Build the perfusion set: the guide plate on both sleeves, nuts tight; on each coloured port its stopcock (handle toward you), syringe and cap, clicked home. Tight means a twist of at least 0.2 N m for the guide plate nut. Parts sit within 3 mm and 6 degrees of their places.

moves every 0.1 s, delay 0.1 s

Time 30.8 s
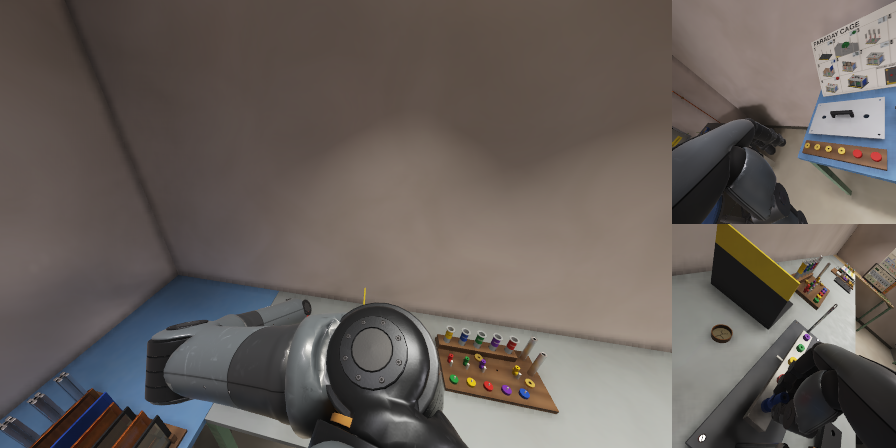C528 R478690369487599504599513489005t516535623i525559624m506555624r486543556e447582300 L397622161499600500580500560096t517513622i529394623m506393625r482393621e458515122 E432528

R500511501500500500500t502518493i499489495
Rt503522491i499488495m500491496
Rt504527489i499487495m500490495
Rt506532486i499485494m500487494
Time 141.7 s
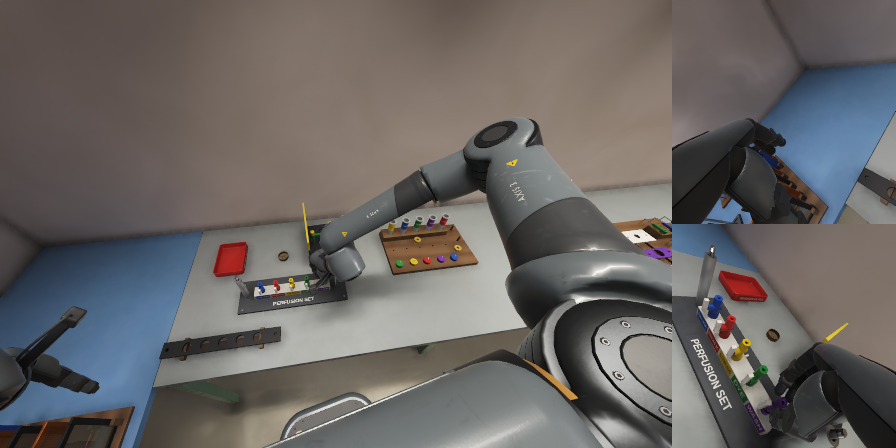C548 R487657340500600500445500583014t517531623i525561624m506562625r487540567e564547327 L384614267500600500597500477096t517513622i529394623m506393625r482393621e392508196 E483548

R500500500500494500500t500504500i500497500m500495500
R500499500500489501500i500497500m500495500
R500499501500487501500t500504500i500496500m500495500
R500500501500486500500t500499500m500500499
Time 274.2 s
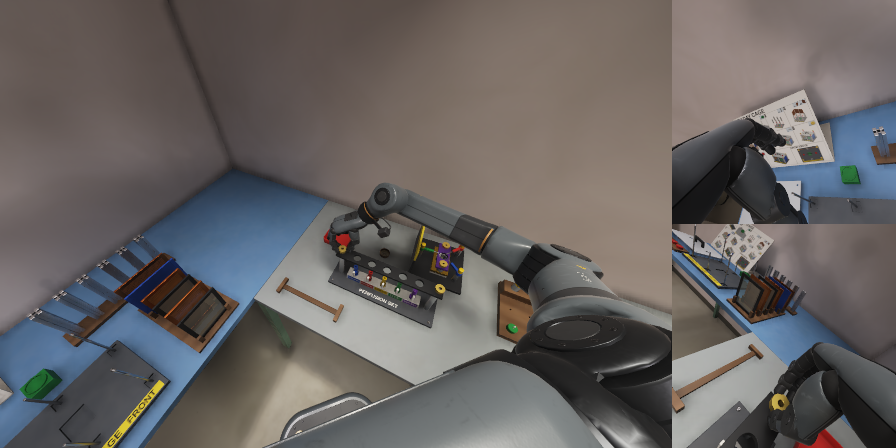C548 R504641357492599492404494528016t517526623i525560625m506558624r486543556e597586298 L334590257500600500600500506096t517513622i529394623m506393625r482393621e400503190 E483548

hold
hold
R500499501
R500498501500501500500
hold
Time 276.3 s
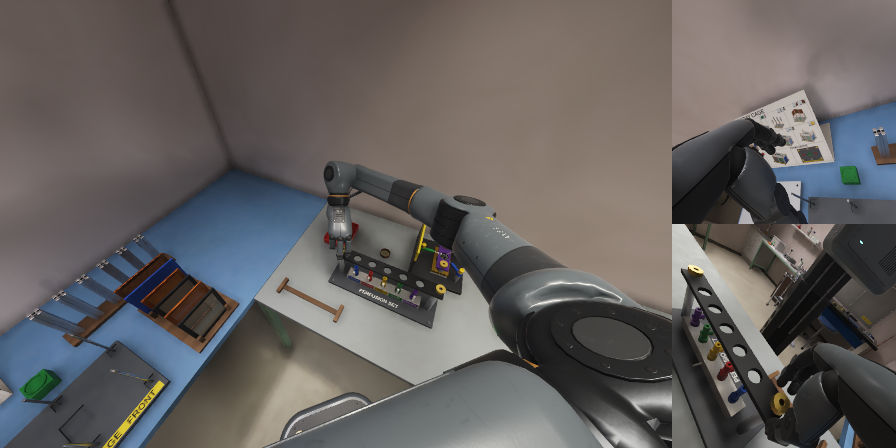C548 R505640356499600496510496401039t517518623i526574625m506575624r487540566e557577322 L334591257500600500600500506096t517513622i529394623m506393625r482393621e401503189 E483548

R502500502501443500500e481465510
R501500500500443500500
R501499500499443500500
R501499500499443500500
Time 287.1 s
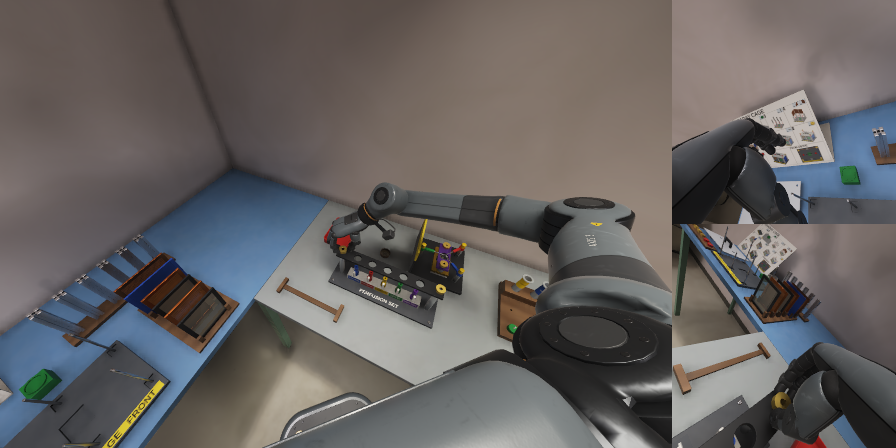C548 R505641356495600500400495502016t516529623i525562624m506562625r486542556e597567308 L334590257500600500600500506096t517513622i529394623m506393625r482393621e401503189 E483548

R502499500500497499500t501508498i500496499m500495498
R502498500500488500500t500499500i500501500m500501500
R502497500501477500500m500501500
R502498500501461500500t499498500i500501500m500501500
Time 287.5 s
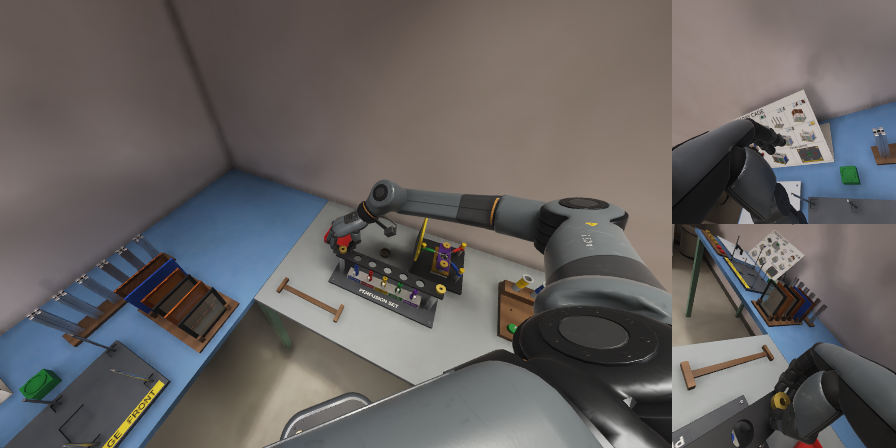C548 R505641356496600499401496485020t517528623i525565625m506564626r486542556e594569309 L334590257500600500600500506096t517513622i529394623m506393625r482393621e401503189 E483548

R501498501500448501500t499497500i500501499m500501499
R501499501500443501500t500494500i500504499m500505499r500499502
R501499501500442501500i501506499m500507498r500499505
R500499501500441500500m500507499r500498506 L500500499
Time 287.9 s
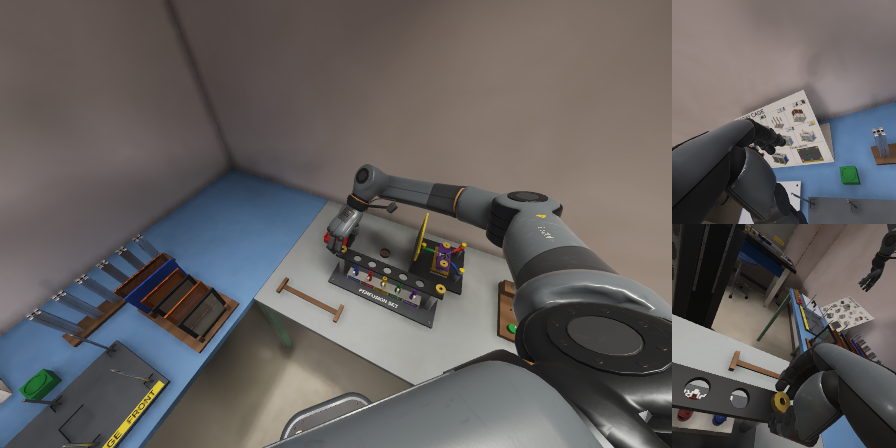C548 R506641356497600497443496418030t517523623i526570624m506570625r487541558e575572319 L334590257500600500600500506096t517513622i529394623m506393625r482393621e401503189 E483548

R499499500500441500500i500502501m500503500r500499506
R498499500500441500500m500500501r500500505
R498499500500442499500m500498500r500500504
R498500500500442499500
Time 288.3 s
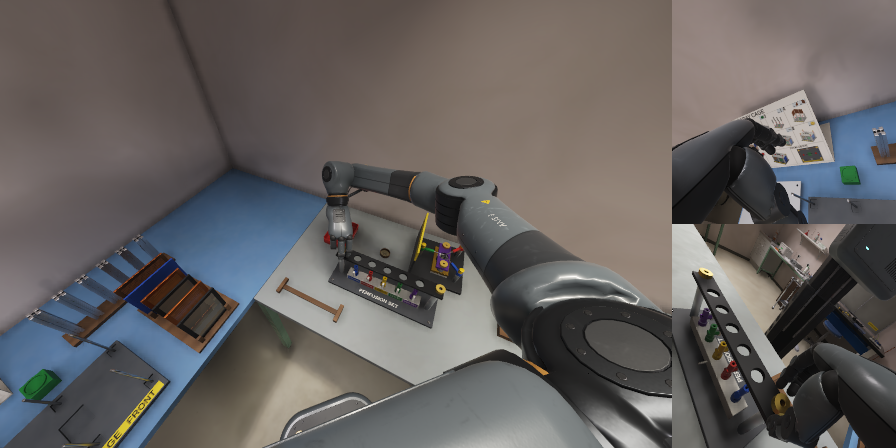C548 R505640356500600496526496404033t517522623i526572625m506572625r487540565e553568325 L334590257500600500600500506096t517513622i529394623m506393625r482393621e401503189 E483548

R499500500500442500500
R499500500500441500500
R499501499500441500500
R499501499500442501500e502474504
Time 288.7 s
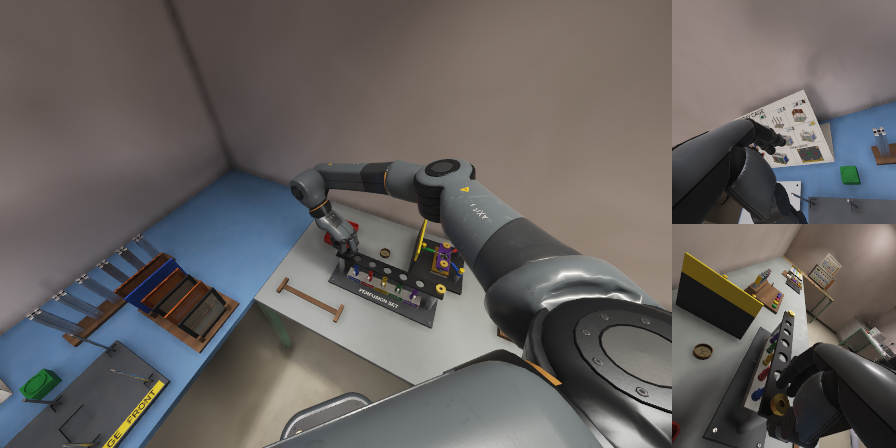C548 R504640356503600498586496448033t517522623i526572625m506572624r487540566e547563327 L334590257500600500600500506096t517513622i529394623m506393625r482393621e401503189 E483548

R500501499500442501500
R500500499500442501500
R500500498499442500500
R501500499499443500500
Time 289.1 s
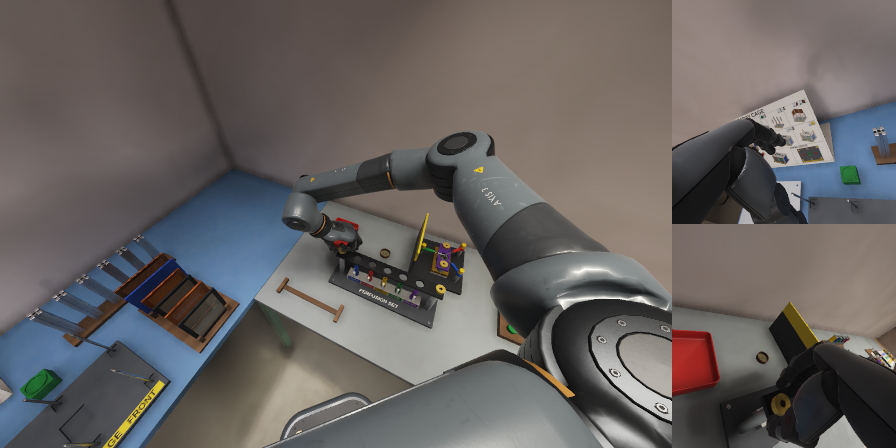C548 R504641356503600502590496543033t517522623i526572625m506571624r487540566e552549328 L334591257500600500600500506096t517513622i529394623m506393625r482393621e401503189 E483548

R501501499499443501500
R501502499499443501500
R501503498499447501500
R501502498499466501500
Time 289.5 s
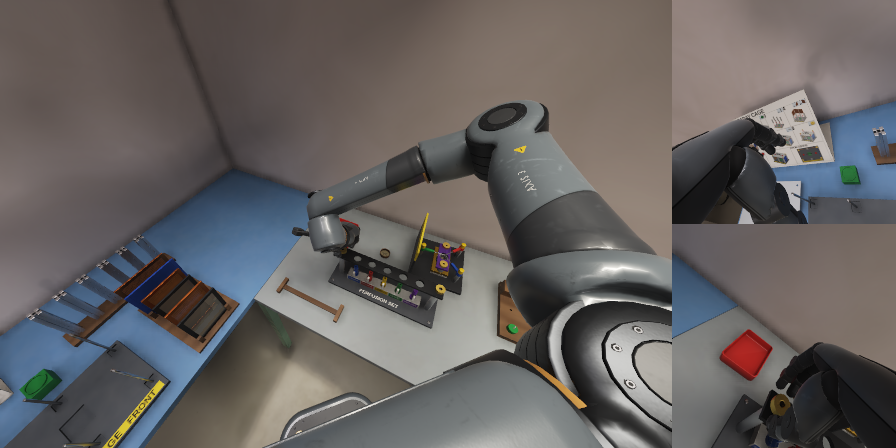C548 R504641356501600504528496596033t517522623i526572625m506571624r487540566e565539326 L334591257500600500600500506096t517513622i529394623m506393625r482393621e401503189 E483548

hold
R500500501500499500500
hold
hold
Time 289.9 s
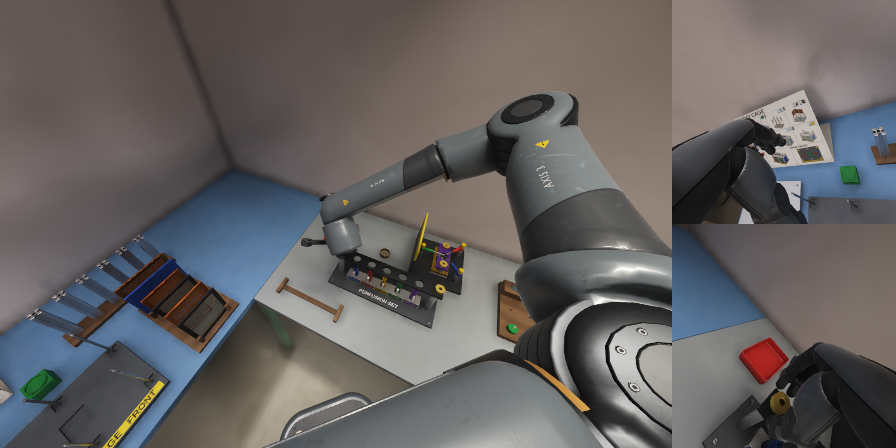C548 R504642355501600504517496598033t517522623i526572625m506571624r487540566e568538325 L334591257500600500600500506096t517513622i529394623m506393625r482393621e401503189 E483548

hold
Rt500504500i499494499m500496500
hold
R500501500500502500500i499494500m500496501
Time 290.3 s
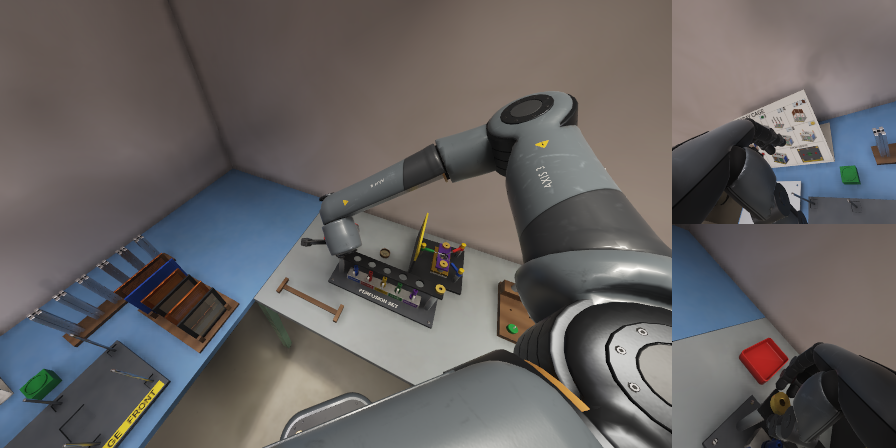C548 R504641356501600504517496598026t517525623i525567624m506569624r487540566e567538325 L334591257500600500600500506096t517513622i529394623m506393625r482393621e401503189 E483548

R499501500500506500500t500503500i500496500m500496500
R499500500500518500500i500496500m500495500
R500499501501531499500t500503501i500495500m500494500
R499499501501543499500t500499500i500501500m500495500
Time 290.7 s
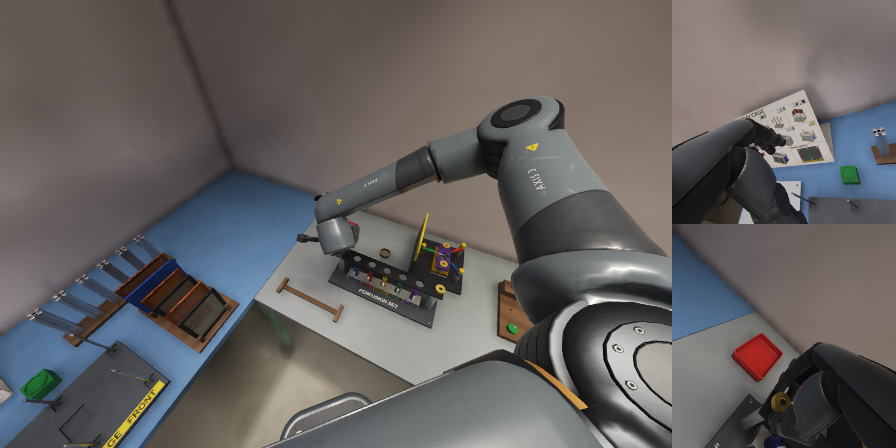C548 R504642356501600504542496590021t516526624i525563625m506563625r487540566e562541327 L334591257500600500600500506096t517513622i529394623m506393625r482393621e401503189 E483548

R499500501501552499500i500501500m500494500
R499500500500556499500t501508498i500496499m500497498
R499500500500556499500t502521494i499489497m500492495r500500498
R500500500501556499500t504531489i499484495m500485492r500500497
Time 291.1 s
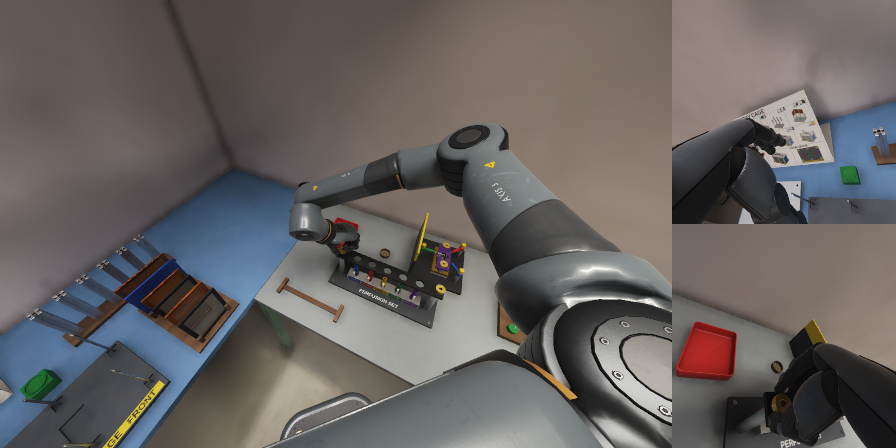C548 R504642356504600501595496532018t516528623i525562625m506563625r487540566e551552328 L334591257500600500600500506096t517513622i529394623m506393625r482393621e401503189 E483548

R500499501501557499500t504531488i499484494m500483492r500500497
R501499501501557500500t505530489r500500497
R501499501501556500500i499484494r500500497
R501498500501556500500r500500497
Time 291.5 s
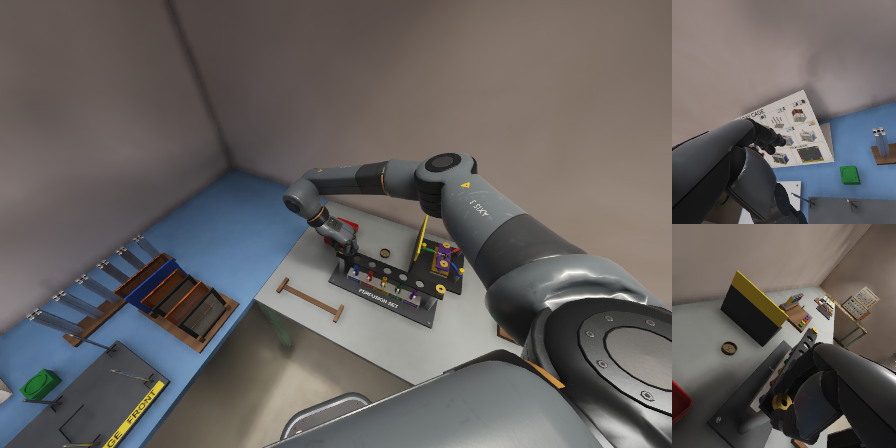C548 R504642356503600498586496449016t515529623i525562625m506562625r487540562e547563327 L334591257500600500600500506096t517513622i529394623m506393625r482393621e401503189 E483548

R501498500501557499500r500500497
R501499501501557499500
R502499501501557500500r500501498
R502499500501557500500
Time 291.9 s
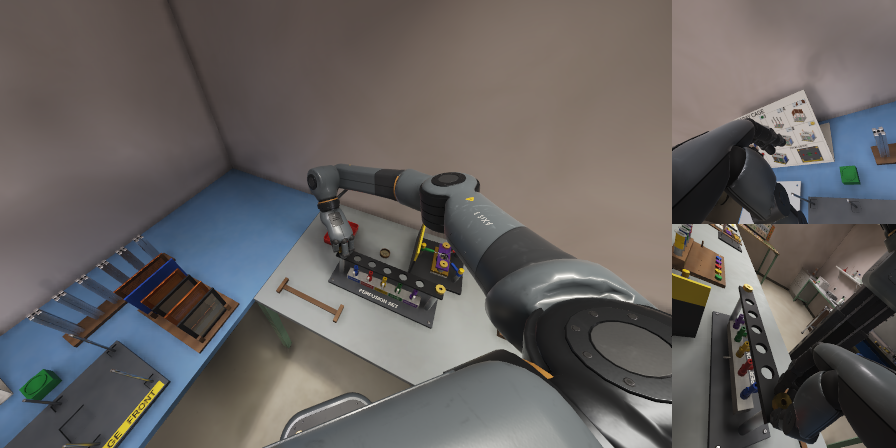C548 R505642356501600496518496402016t515530623i525562625m506563625r487541559e554570325 L334591257500600500600500506096t517513622i529394623m506393625r482393621e401503189 E483548

R502499500501556499500
R502499500500556499500m500483491r500501498
R501499500501557500500e557501482
R501500500501558500500
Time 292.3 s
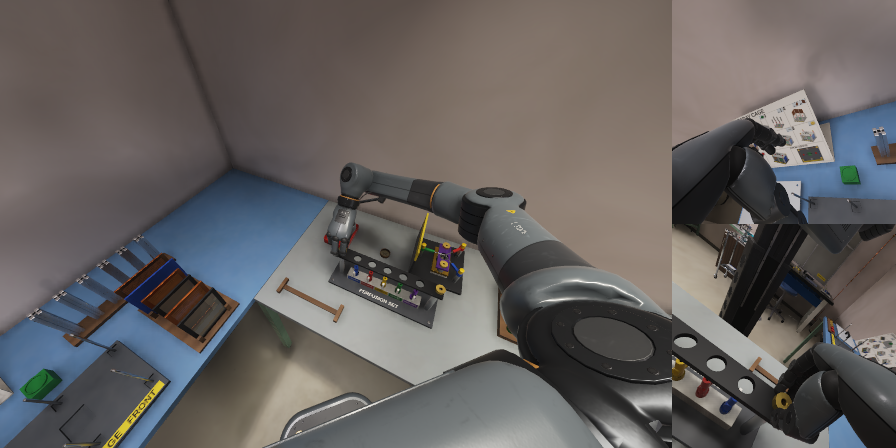C548 R505642356498600496438496421016t515530623i525562625m506562625r487542557e575573319 L334591257500600500600500506096t517513622i529394623m506393625r482393621e401503189 E483548

R501500500501558499500
R501500500501556499500
R501500500501551500500
R501500500501532500500 L501500501
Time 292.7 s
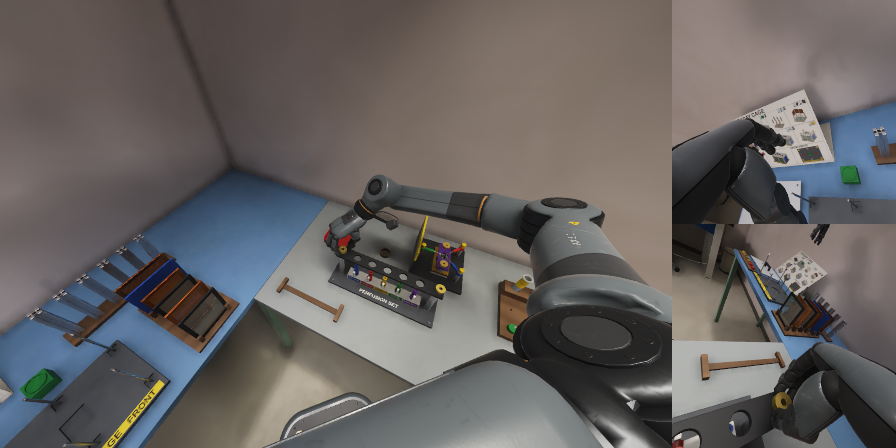C548 R505641356497600498401496483016t516530623i525562625m506562624r487542556e591570311 L334590257500600500600500506096t517513622i529394623m506393625r482393621e401503189 E483548

hold
R501500500501501500500 L500500501
hold
Rt504522492i499487495m500487494r500501500
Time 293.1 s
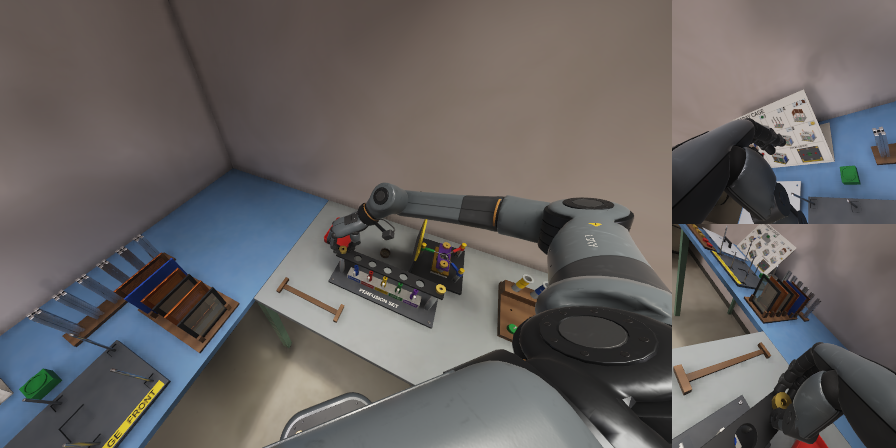C548 R505641356496600499400496503016t516529623i525562625m506562624r487542556e597568308 L334590257500600500600500506096t517513622i529394623m506393625r482393621e401503189 E483548

Rt501508498i500496498m500496498
R502500500501496500500t500499500i500501500m500501500r500499500
R502498501501488500500t500499500i500501500m500501500r500499500
R501497501501477500500t500498500i500501500m500501500
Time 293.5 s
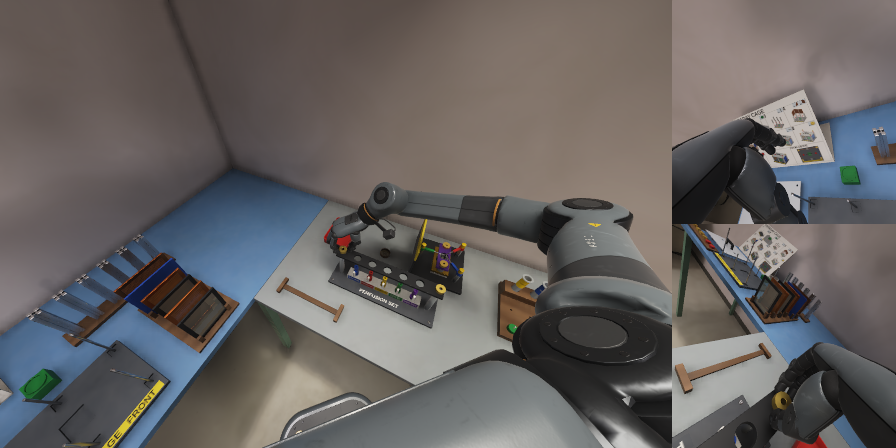C548 R505641356495600499400495496020t516528623i525565625m506565625r487542556e596568309 L334590257500600500600500506096t517513622i529394623m506393625r482393621e401503189 E483548

R501498501501460500500t500497500i500501500m500501500
R501499501501447501500t500495500i500504499m500505499r500500502
R500499501500442501500t500495500i501506499m500507499r500499505
R499499501500442500500m500507499r500499507
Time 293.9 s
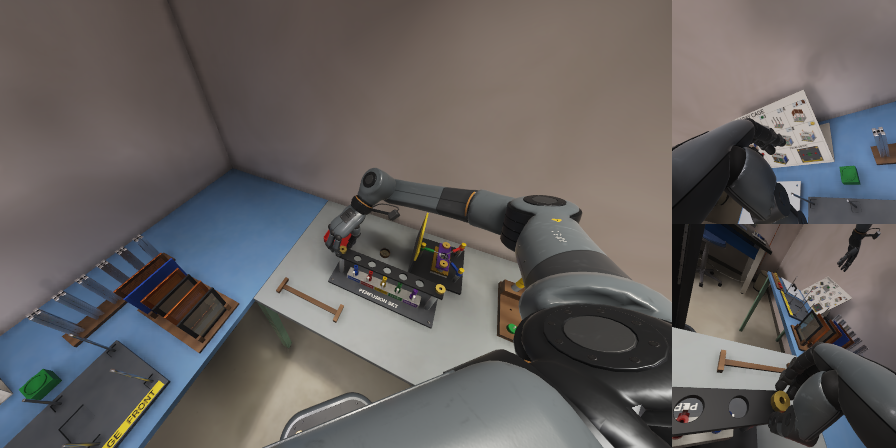C548 R505641356496600498427496432029t516524623i526570624m506570624r487541559e580572317 L334590257500600500600500506096t517513622i529394623m506393625r482393621e401503189 E483548

R498499501500441500500i500502500m500502500r500499506
R499499500500441500500t501499500r500500505 L500500499
R499499500500442500500r500500503
R499500500500442499500i500499500r500500502
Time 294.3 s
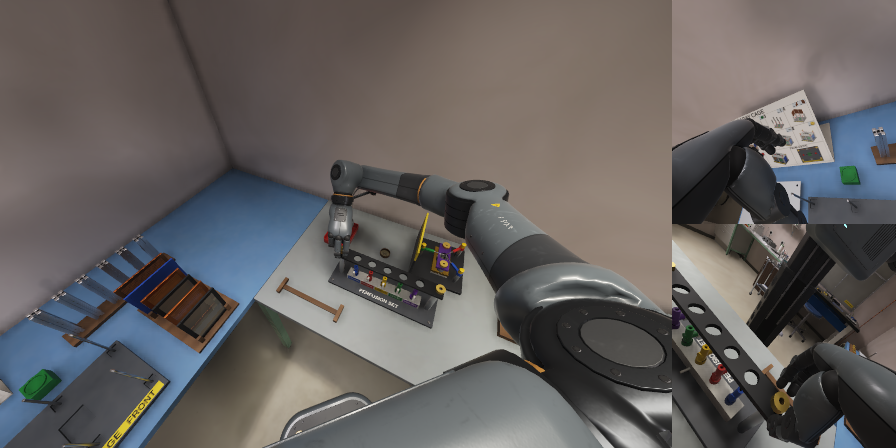C548 R505640356499600496504496400033t517522623i526572624m506572624r487541566e557570324 L334590257500600500600500506096t517513622i529394623m506393625r482393621e401503189 E483548

R499501500501441499500
R499501499501441500500
R500501499500441500500
R500501499500441500500
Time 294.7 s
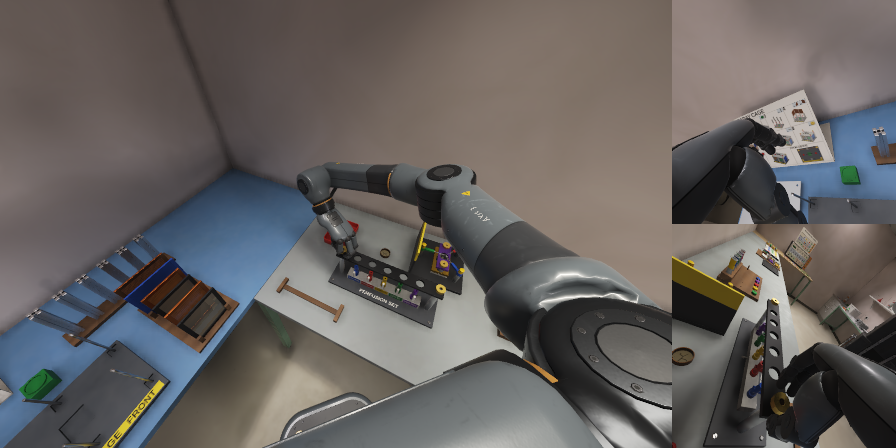C548 R504641356502600497579496439033t517522623i526571624m506572624r487540566e547563327 L334590257500600500600500506096t517513622i529394623m506393625r482393621e401503189 E483548

R500501499500442500500
R500500499500442500500
R500500499500442501500
R500501499499442501500
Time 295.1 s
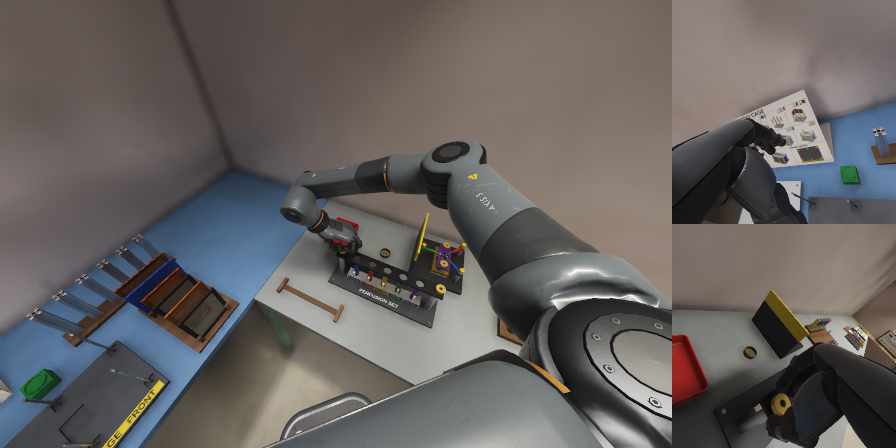C548 R504641356503600501597496522033t517522623i526571624m506572624r487540566e551553328 L334590257500600500600500506096t517513622i529394623m506393625r482393621e401503189 E483548

R500501499499443500500
R501500499499443500500
R501501499499443501500
R501503498499447501500e532475492
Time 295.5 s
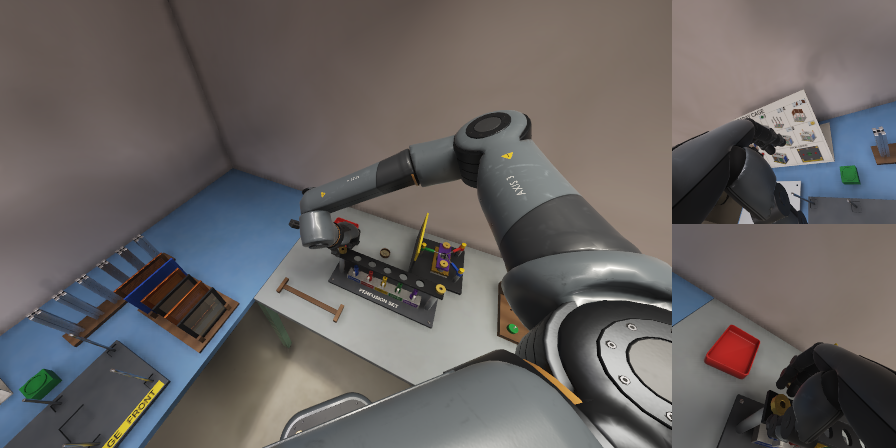C548 R504641356502600504546496589033t517522623i526571624m506572624r487540566e562542327 L334590257500600500600500506096t517513622i529394623m506393625r482393621e401503189 E483548

R501502498499467501500
R500500499500488501500
hold
hold
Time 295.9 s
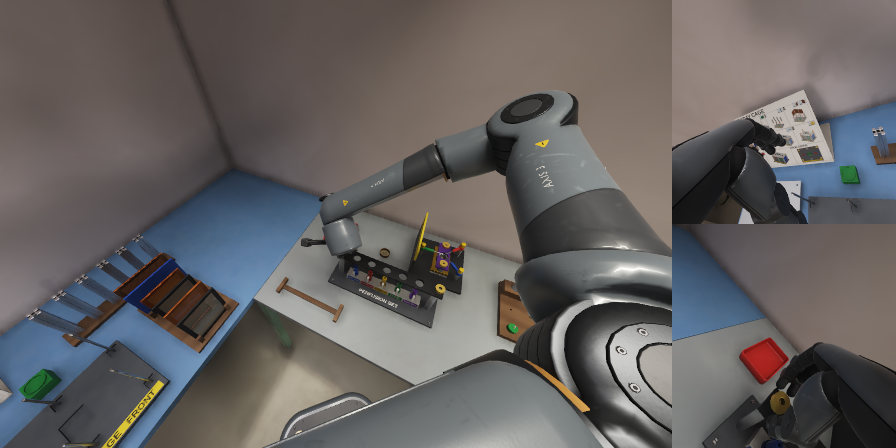C548 R503641355500600504517496598033t517522623i526571624m506572624r487540566e567538325 L334590257500600500600500506096t517513622i529394623m506393625r482393621e401503189 E483548

hold
hold
R501500500
R501501500
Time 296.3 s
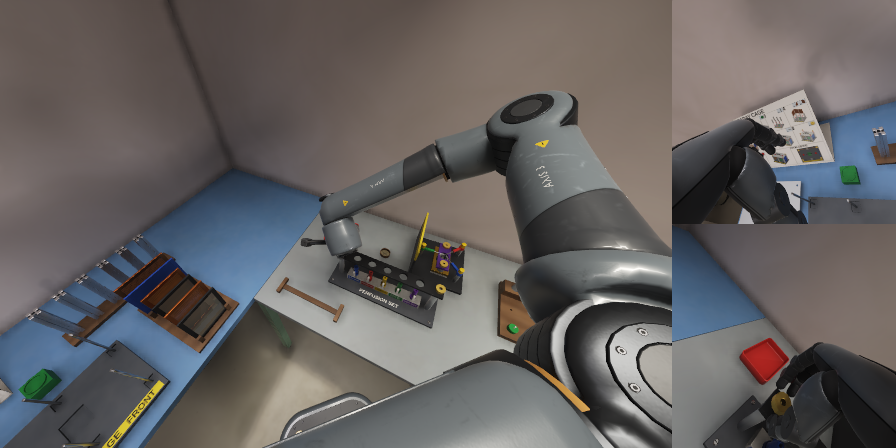C548 R504641355500600504518496598033t517522623i526571624m506572624r487540566e567538325 L334590257500600500600500506096t517513622i529394623m506393625r482393621e401503189 E483548

hold
hold
hold
hold
R501499500t500504500i500496500m500496500
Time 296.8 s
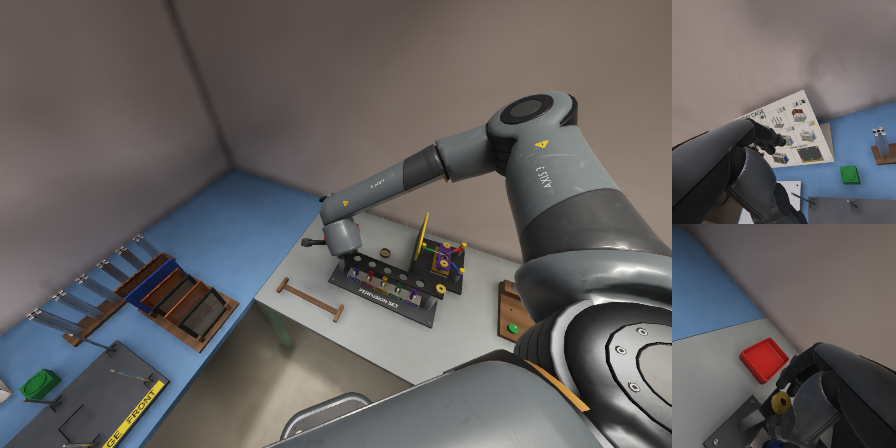C548 R504642355500600504518496598033t517522623i526571624m506572624r487540566e567538325 L334590257500600500600500506096t517513622i529394623m506393625r482393621e401503189 E483548

hold
R500499500i500496500m500495500
Rt500503500i500496500m500496500
R500499500500502500500i500496500m500496500
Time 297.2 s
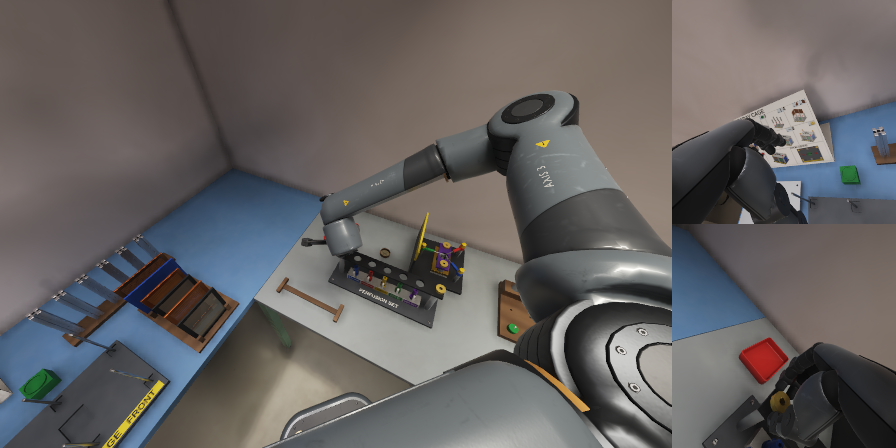C548 R504641355500600504518496598024t517526623i525566624m506566624r487540566e568538325 L334590257500600500600500506096t517513622i529394623m506393625r482393621e401503189 E483548

R500500500500506500500t500500501i500496500m500495500
R500500500500518499500t500498500i500496500m500495500
R500500500500530499500i500501500m500495500
R499500501500543499500m500495500
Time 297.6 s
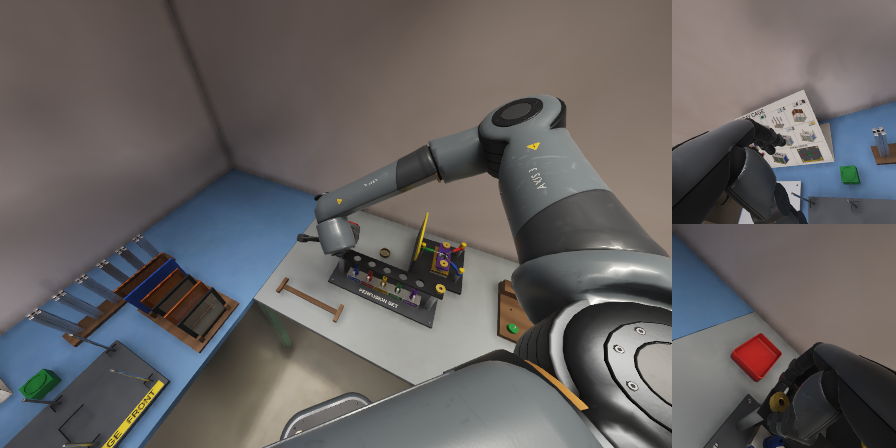C548 R504641356501600504542496591021t517524623i525564625m506561625r487540566e563541327 L334590257500600500600500506096t517513622i529394623m506393625r482393621e401503189 E483548

R499500501501552499500t500507499i500496499m500498499
R499499500501556499500t502520495i499490497m500493496r500500498
R499499500501557499500t503530490i499485495m500487493r500500497
R499499501501557499500t504531489i499485495m500484492r500500497
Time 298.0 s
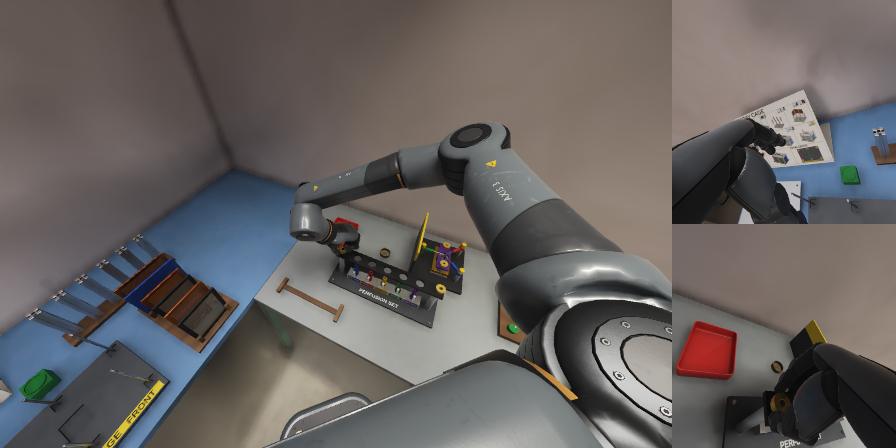C548 R504642356504600501595496532017t516528623i525562624m506561625r487540565e552552328 L334590257500600500600500506096t517513622i529394623m506393625r482393621e401503189 E483548

R500499502501557500500i499484495r500500497
R501499502501558500500i499484494r500500497
R501498503501558499500t505529489r500500497
R501499503501557499500r500500497
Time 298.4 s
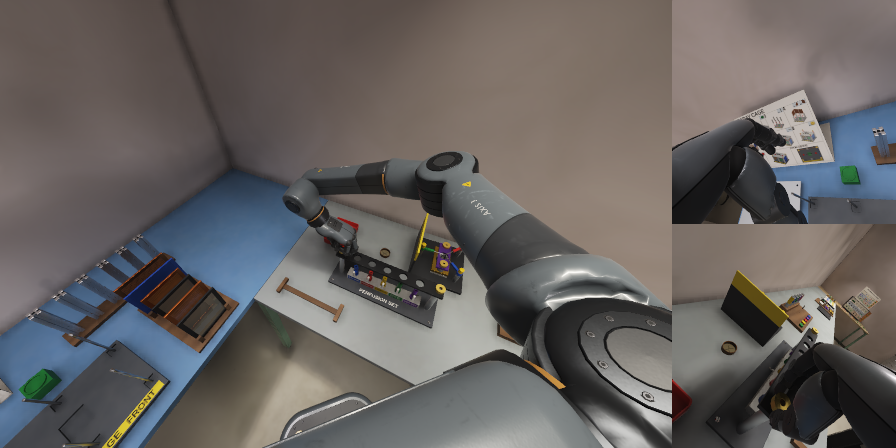C548 R504642356504600498586496449016t515528623i525562624m506561625r487541561e547562327 L334590257500600500600500506096t517513622i529394623m506393625r482393621e401503189 E483548

R501499503501557500500
R502498503501557500500r500501497
R503499503501558500500
R503499503501558499500
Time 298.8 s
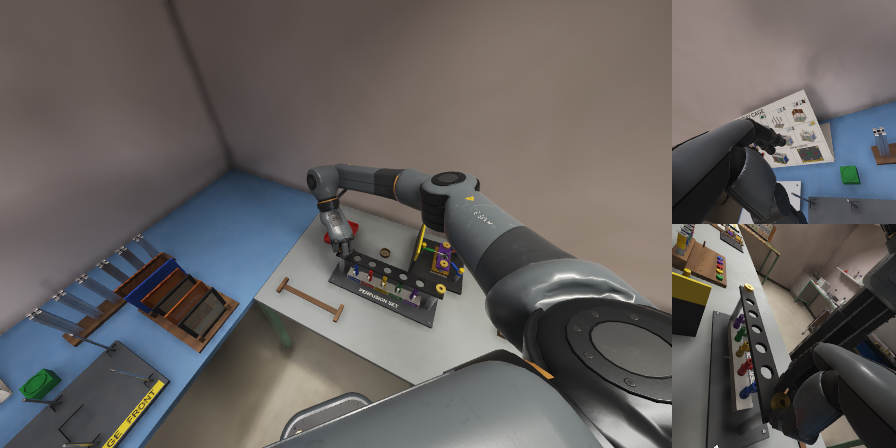C548 R505642356501600496519496402016t516529623i525562624m506561625r487541557e554570325 L334590257500600500600500506096t517513622i529394623m506393625r482393621e401503189 E483548

R503499502501558499500r500501499
R503499502501558499500
R503499502501558500500
R503500501501558500500
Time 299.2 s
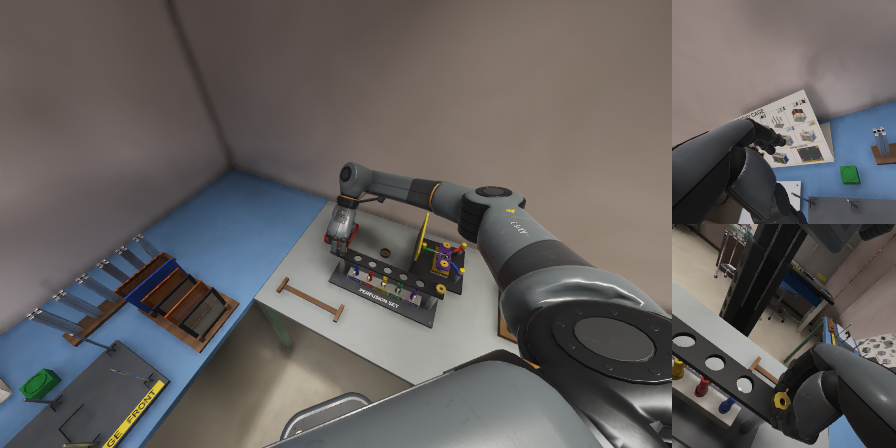C548 R505642356499600496447496415016t516529623i525562624m506561625r486542557e569573321 L334590257500600500600500506096t517513622i529394623m506393625r482393621e401503189 E483548

R503500501501558499500
R503500500501557499500
R502500500501552500500
R502500500501533501500
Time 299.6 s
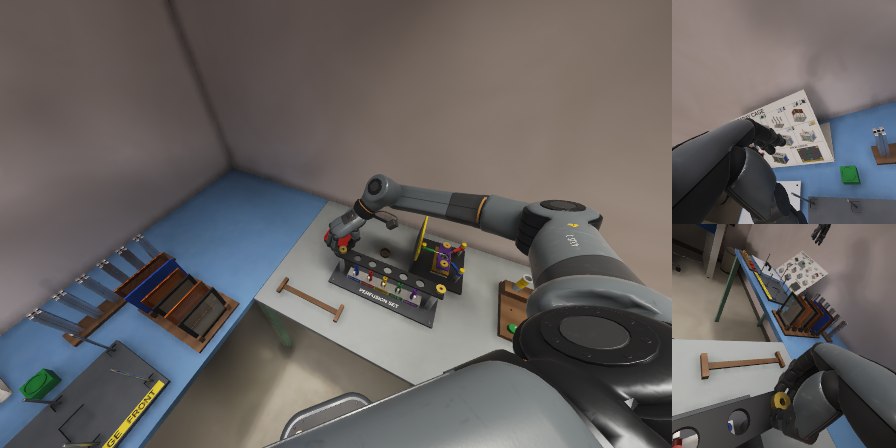C548 R505641356496600499400496491016t516529623i525562624m506561625r486542557e595570309 L334590257500600500600500506096t517513622i529394623m506393625r482393621e401503189 E483548

hold
hold
hold
Rt502515495i499491497m500492496
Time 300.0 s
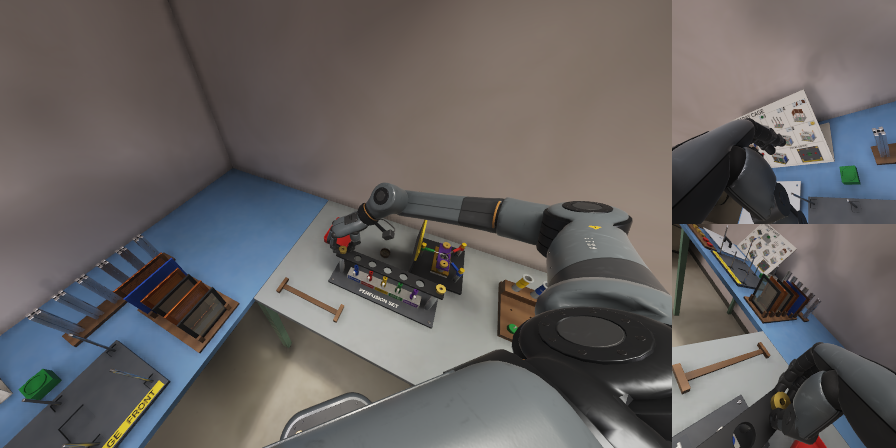C548 R505641356495600500400495502016t517529623i525563624m506561625r486542557e597569307 L335590257500600500600500506096t517513622i529394623m506393625r482393621e401503189 E483548

R502500500501497499500t499500500i500499500m500499500
R502498500501488499500t500499500i500501500m500501500
R502497501500477500500t500499500i500501500m500501500
R502498501500462501500t500498500i500501500m500501500
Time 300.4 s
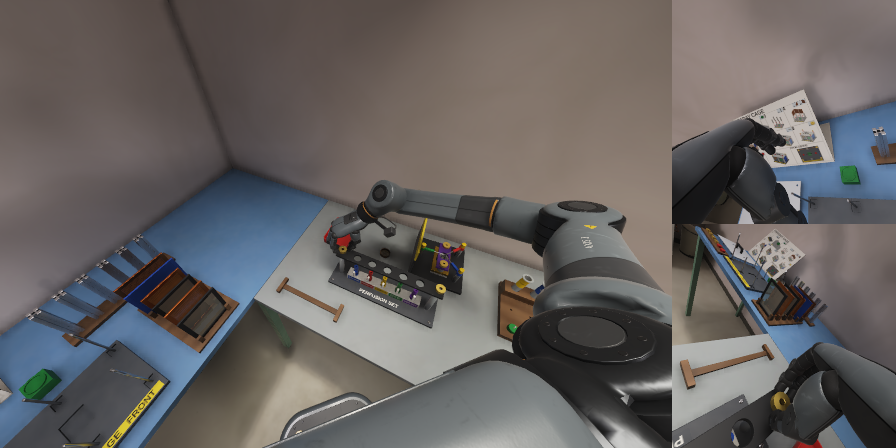C548 R505641356496600499401496485020t516528623i525566625m506564625r486542557e594570309 L334590257500600500600500506096t517513622i529394623m506393625r482393621e401503189 E483548

R501499501500448501500t500497500i500501499m500501499
R501499500500442501500t500494500i501506499m500508499r500499504
R501499500500441500500i501506499m500509498r500499505
R500499501500442500500t500497500m500507499r500499505
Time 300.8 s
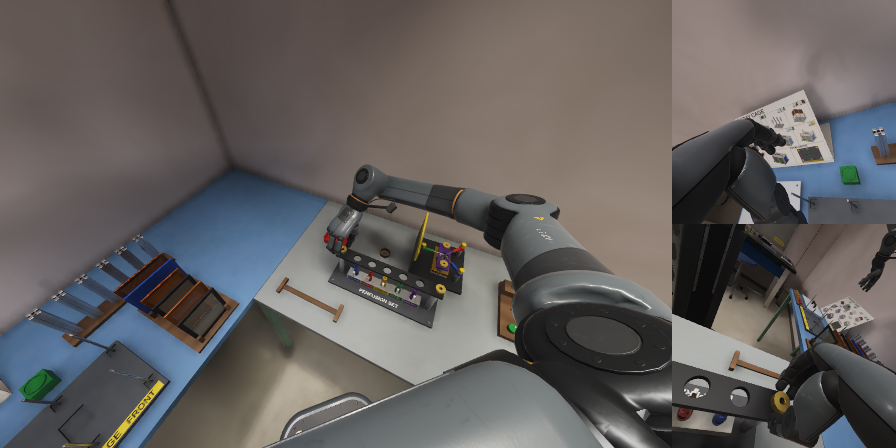C548 R505641356497600497443496418032t516522623i526571624m506571624r487541560e574573319 L334590257500600500600500506096t517513622i529394623m506393625r482393621e401503189 E483548

R499499501500442500500i500501500m500501500r500499505
R499499500500441500500r500499505
R499499500500441500500i500499501
R499499500500442500500r500500502
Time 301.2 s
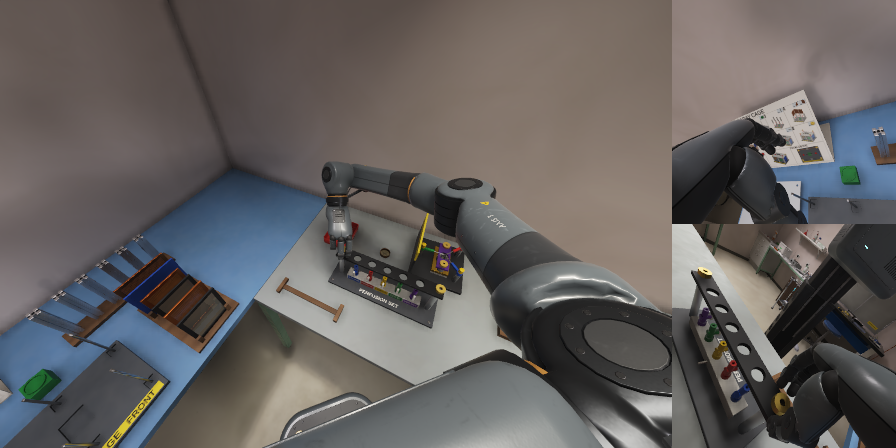C548 R505641356500600496526496404034t516521623i526572624m506572624r487540566e553569325 L334590257500600500600500506096t517513622i529394623m506393625r482393621e401503189 E483548

R500500500501442500500
R500500500501441500500
R500500499500441500500
R499501499500442500500
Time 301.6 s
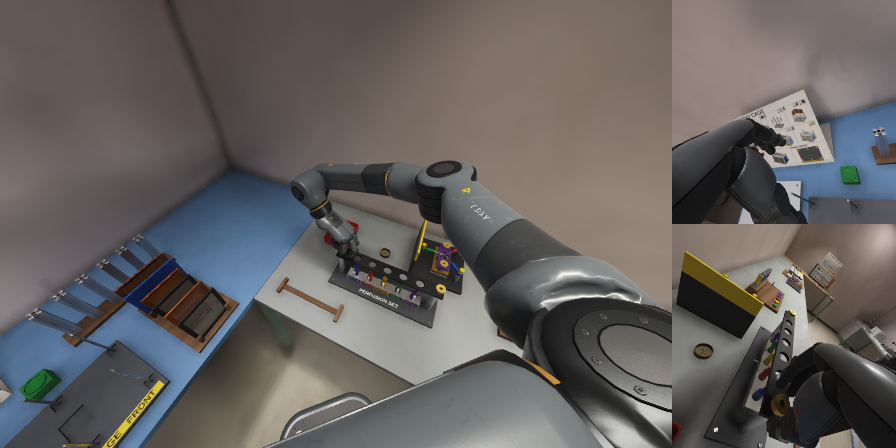C548 R504641356503600498586497448034t516521623i526572625m506572624r487540566e548563327 L334590257500600500600500506096t517513622i529394623m506393625r482393621e401503189 E483548

R500501499500442500500
R500500499499442500500
R500500499499443501500e517470502
R500500499499443501500 Le499500500
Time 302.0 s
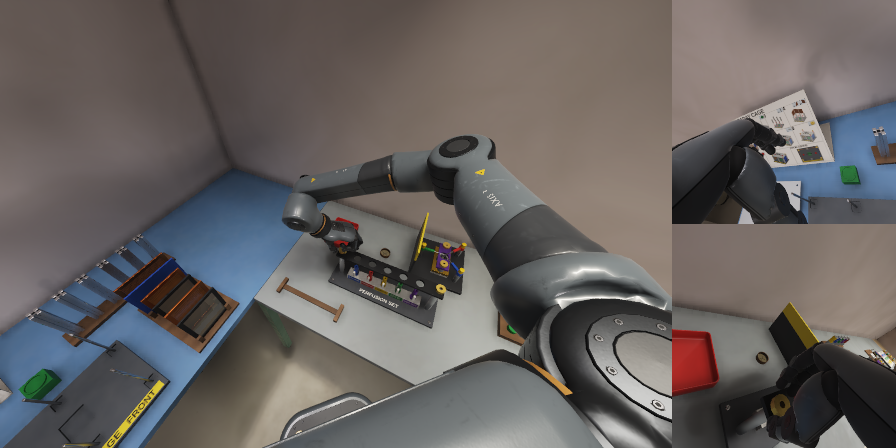C548 R504640356503600502590496543034t516521623i526572625m506572624r487540566e553549328 L334590257500600500600500506096t517513622i529394623m506393625r482393621e401503189 E483548

R501500498499443500500
R501501498499442501500
R501504498499446501500
R501502499499467501500
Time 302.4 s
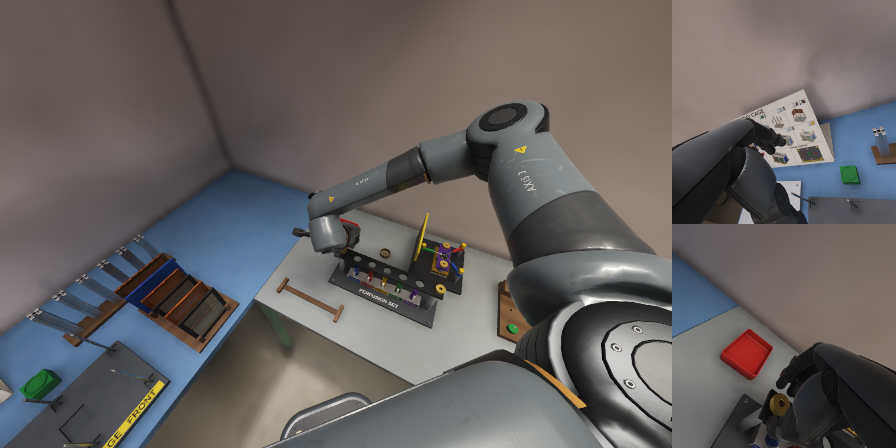C548 R504642356501600504527496596034t516521623i526572625m506572624r487540566e565539326 L334591257500600500600500506096t517513622i529394623m506393625r482393621e401503189 E483548

R501501500500489500500
R500500501500499500500
hold
hold
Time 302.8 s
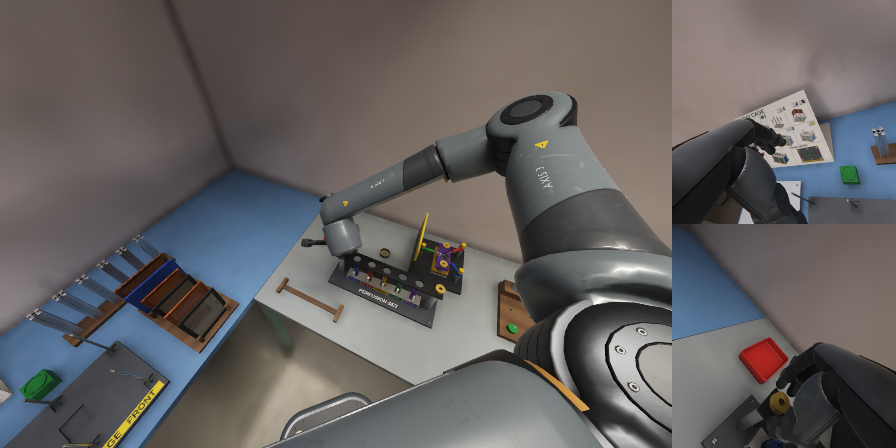C548 R504642355501600504517496598034t516521623i526572625m506572624r487540566e568538325 L335591257500600500600500506096t517513622i529394623m506393625r482393621e401503189 E483548

R501501500t501502500i500496499m500498500
R501502500t501504500i499494499m500496500
R500501500500502500500
R500500500500506500500t500503500i500496500m500496500
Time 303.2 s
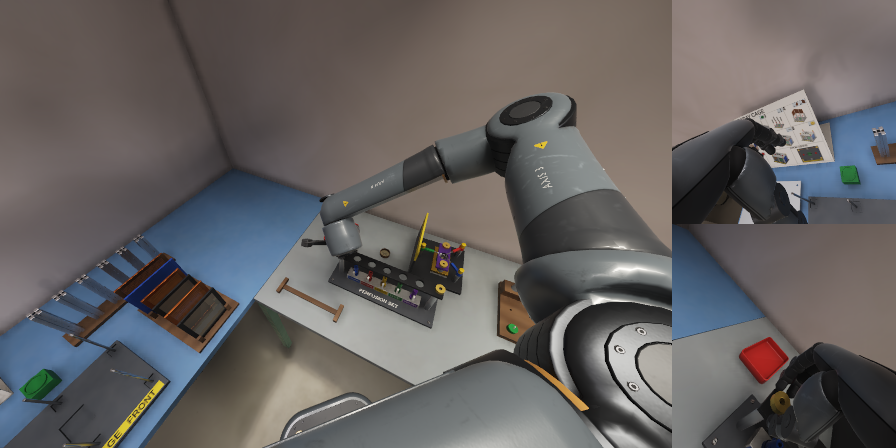C548 R504642356501600504519496598028t517524623i525568624m506569624r487540566e567538325 L334590257500600500600500506096t517513622i529394623m506393625r482393621e400503189 E483548

R500500500500518500500t500498500i500501500m500496500
R500500501500531499500m500496500
R499500501501543499500m500496500
R499500501501552499500m500496500
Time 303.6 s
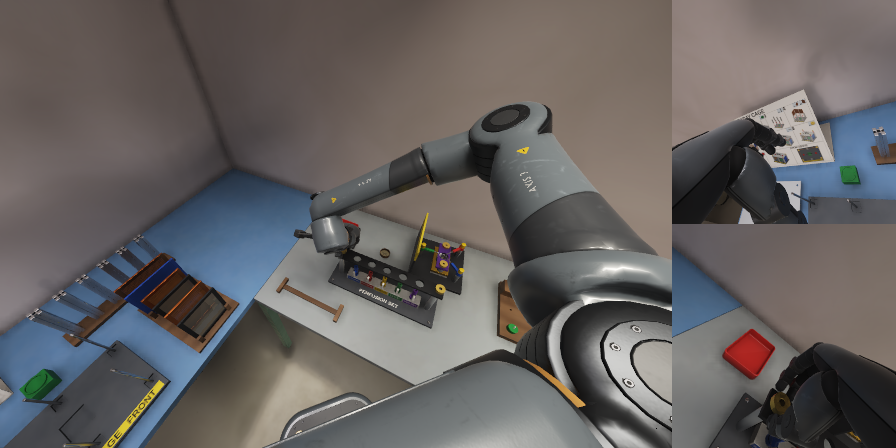C548 R504642356502600503558496582027t517522623i525569624m506564624r487540566e560544327 L334590257500600500600500506096t517513622i529394623m506393625r482393621e401503189 E483548

R499500501501556499500m500496500
R499500501501556499500i500501500m500496500
R500500500501556499500t500506500i500498500m500498499
R500499500501557500500t501519496i499492498m500492496r500500498
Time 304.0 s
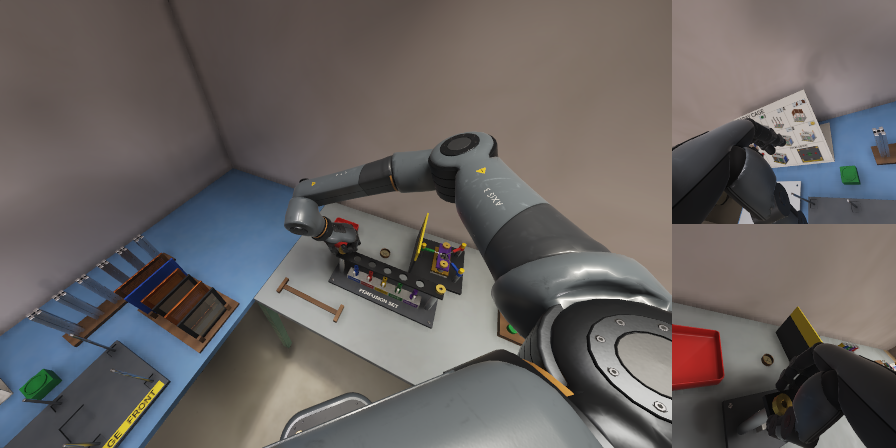C548 R504642356504600501599496510026t517523623i526569624m506562625r487540566e550555328 L334590257500600500600500506096t517513622i529394623m506393625r482393621e401503189 E483548

R500499501501557500500t503529491i499486496m500487493r500500497
R501499502501556499500t503527490i499487496m500485493r500500497
R502499502501556499500t504527490i499488497m500482492r500500497
R502498502501557500500r500500497
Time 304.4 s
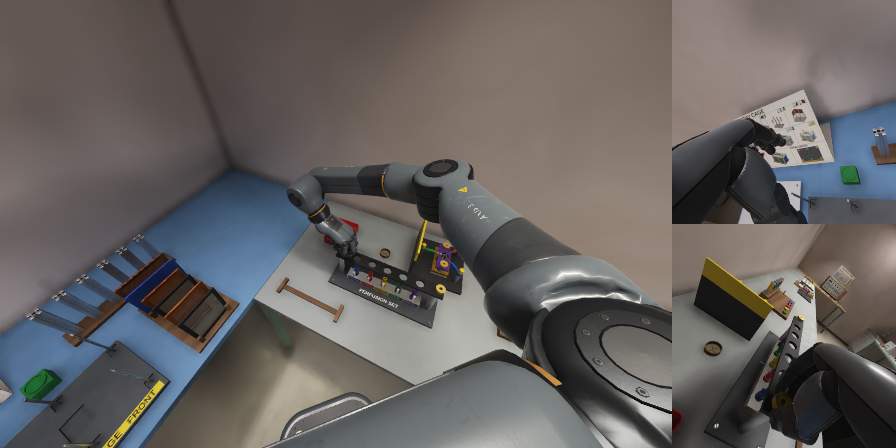C548 R505642356504600497573495432016t517530622i525563623m506562624r487540563e547565326 L335591257500600500600500506096t517513622i529394623m506393625r482393621e401503189 E483548

R503498502501557500500r500500497
R503499502501556500500t503527490i499488496r500500497
R502499501501556500500
R502499501501557499500m500482491r500501497
